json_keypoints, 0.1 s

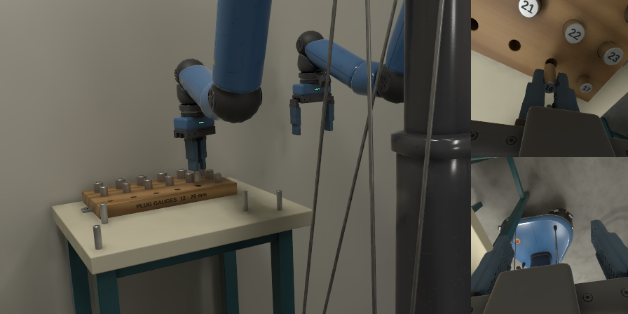R 526 -183 140, 0 0 -100, 0 -100 0, 94. L 529 161 84, 0 0 -100, 33 -94 0, 15. Base. Camera -715 649 358, 89 -42 -19, -44 -90 -5
{"right": {"points": [526.3, -182.8, 259.7, 526.2, -125.8, 139.7, 526.2, -239.8, 139.7]}, "left": {"points": [529.0, 160.4, 204.4, 534.5, 144.1, 84.4, 522.9, 177.0, 84.5]}, "base": [0.0, 0.0, 0.000]}

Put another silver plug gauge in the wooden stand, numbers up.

{"right": {"points": [525.6, -182.4, 260.1, 525.6, -125.4, 140.1, 525.6, -239.4, 140.1]}, "left": {"points": [529.6, 158.9, 202.4, 533.1, 149.1, 82.5, 526.5, 168.0, 82.4]}, "base": [-0.1, 0.0, 0.000]}
